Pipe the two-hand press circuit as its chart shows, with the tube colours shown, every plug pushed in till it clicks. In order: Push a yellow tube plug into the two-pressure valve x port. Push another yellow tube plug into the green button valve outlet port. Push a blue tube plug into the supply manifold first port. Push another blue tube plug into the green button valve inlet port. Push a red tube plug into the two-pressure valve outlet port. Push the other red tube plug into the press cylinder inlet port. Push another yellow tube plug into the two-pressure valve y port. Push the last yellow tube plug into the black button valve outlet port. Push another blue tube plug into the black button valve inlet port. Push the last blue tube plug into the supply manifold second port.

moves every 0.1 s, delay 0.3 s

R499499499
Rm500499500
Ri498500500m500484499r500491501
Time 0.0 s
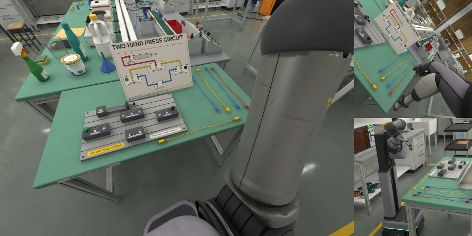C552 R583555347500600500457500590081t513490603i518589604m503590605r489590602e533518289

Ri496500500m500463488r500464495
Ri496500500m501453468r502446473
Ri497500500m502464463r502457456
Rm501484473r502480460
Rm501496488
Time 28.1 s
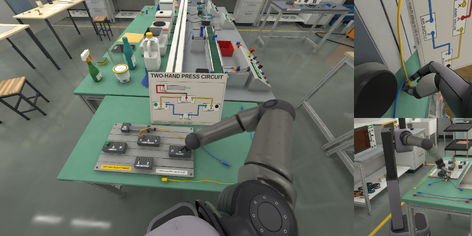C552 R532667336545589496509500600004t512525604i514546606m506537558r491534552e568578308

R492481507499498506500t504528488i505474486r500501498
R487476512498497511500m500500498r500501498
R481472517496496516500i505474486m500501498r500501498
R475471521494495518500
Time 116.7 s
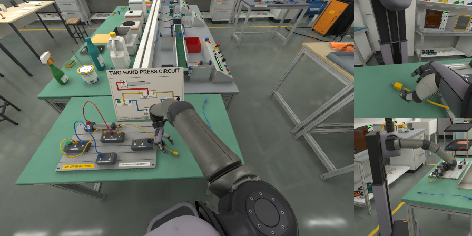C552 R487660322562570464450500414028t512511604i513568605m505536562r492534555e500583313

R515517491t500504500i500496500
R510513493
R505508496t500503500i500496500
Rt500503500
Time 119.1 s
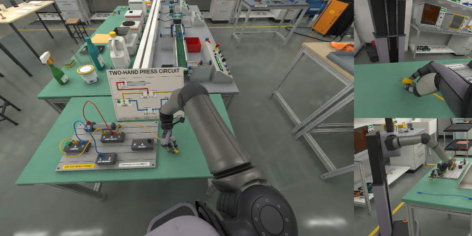C552 R494659319548582468439505421002t513529604i513551605m505537558r492534552e510565316

R491481503517514509500m500500498r500501498
R489482504517514508500
R486483504517514507500
R483484505517515505500m500501498r500501498
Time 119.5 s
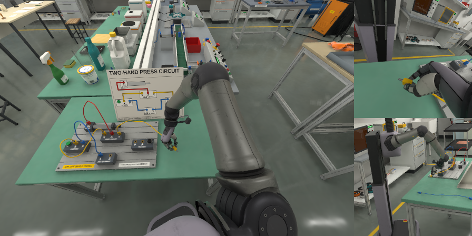C552 R492652320533592478426511434002t513529604i513551605m506537555r492534550e519551314

R479484506516515505500
R476485506516516504500
R474486507516516504500
R472488507516516505500
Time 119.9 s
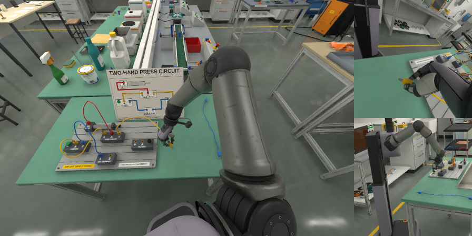C552 R486647323524597493415517451003t513529604i513551605m506538553r492536547e523541310

R470489507516517505500
R470491506516517506500
R470493506516516506500
R471495505516515506500
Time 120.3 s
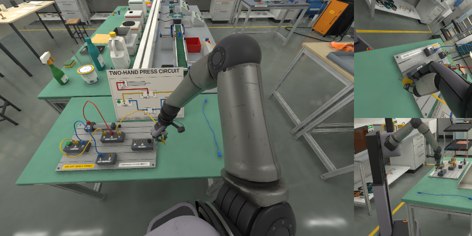C552 R477643326519598507406520472003t513529604i513551605m506538553r492536547e523535306

R472496504517515506500
R474498502517514506500
R475499501518514506500
R477501500519514505500e485509503
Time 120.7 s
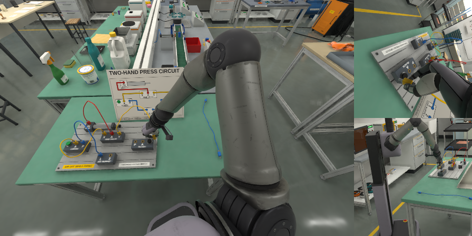C552 R467641329515596522402517494003t513529604i513551605m506538553r492536547e520533305

R479502499519513504500
R481503499520513503500
R483505498520512502500
R484507496520512501500
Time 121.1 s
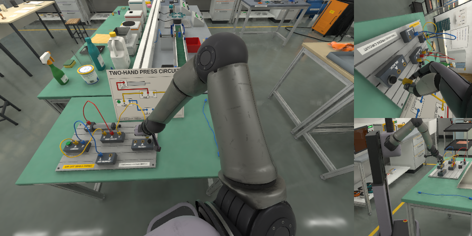C552 R458641330515590540401510514003t513529604i513551605m506538553r492536547e515536305

R486508495520512500500t502512496i502488496
R489511495519510499500t502511496i502490496r500501500
R493514495516506498500
R496513496511502499500t501510496
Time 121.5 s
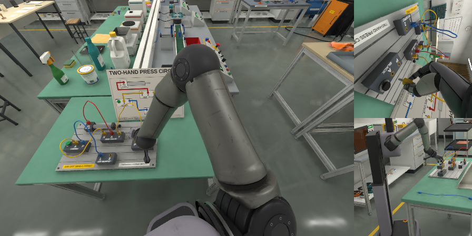C552 R453643330521579558405504530003t514529604i513551605m506538553r492536547e502540303

R499508497506500499500t500510497
hold
R500500499
hold
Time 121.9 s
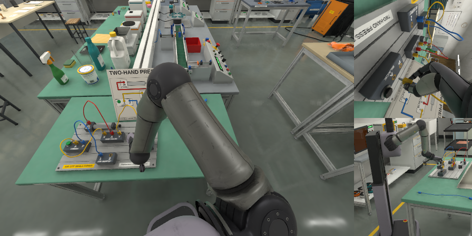C552 R452647329525569567406500535003t514529604i513551605m506538553r492537547e492547301

hold
R500501500497500500500
R500503501494500499500
R500504502492500498500
R500504503492500498500
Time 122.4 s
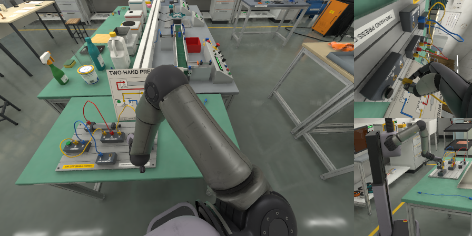C552 R452647329525569568406500535003t514529604i514551605m506538553r492537547e492547301

R500504502494500499500
R500505500
R500506499
R500506499
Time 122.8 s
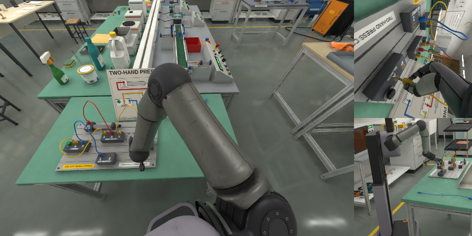C552 R452649330527574562406505534003t514529604i514551605m506538553r492537547e494546302

hold
R500502499
Rt502512496i502489496
Rt502515495i502486495
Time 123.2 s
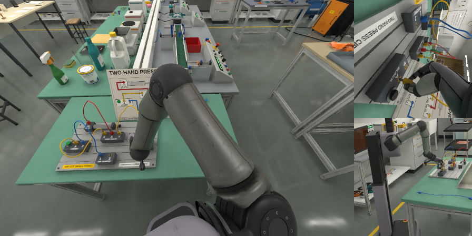C552 R452651330527575560406506534003t513529604i513551605m506538553r492537547e493548303

R500501499t503517494i503484494
Rt503519492i503481492
Rt503521491i503479491
Rt503523489i502476488
